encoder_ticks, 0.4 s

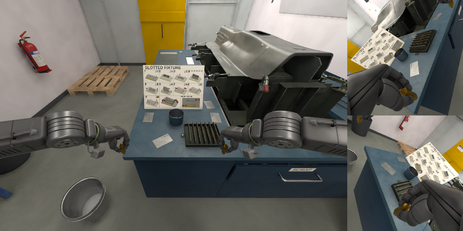R joints 121 69 -124 137 69 -51 45, 422 -184 938, 0 0 -100, 87 50 0, 7, tips 12 29 104, 19 48 105, 4 50 105, -8 36 47, -19 35 43. L joints 117 70 -119 136 69 -52 43, 424 187 936, 0 0 -100, -86 51 0, 8, tips 12 -28 104, 20 -48 105, 5 -49 106, -8 -36 47, -18 -35 43. Torso joints 651. Base. Head 0 40. Camera 137 2 1331, 76 0 -65, 0 -100 0
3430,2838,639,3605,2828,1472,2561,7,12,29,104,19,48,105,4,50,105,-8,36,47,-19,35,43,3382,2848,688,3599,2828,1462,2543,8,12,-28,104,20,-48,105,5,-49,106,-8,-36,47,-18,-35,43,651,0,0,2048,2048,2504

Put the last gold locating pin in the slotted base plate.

3430,2839,639,3605,2828,1473,2560,0,14,46,97,18,40,101,4,40,100,-8,35,47,-18,35,43,3382,2847,689,3599,2829,1461,2543,0,14,-47,97,18,-41,102,5,-38,100,-9,-35,47,-18,-35,43,652,5,-75,2048,2050,2504
